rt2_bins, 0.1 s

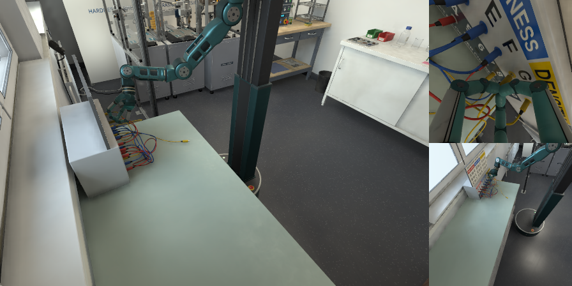R 693 -45 130, 63 -2 -78, 36 -88 32, 1, tips 0 -10 138, 5 3 134, -9 5 138. Base. Camera 770 1008 792, -41 -65 -64, -86 52 2

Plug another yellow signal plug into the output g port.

0 130 128 128 128 128 128 255 128 129 127 127 128 127 129 127 127 128 128 128
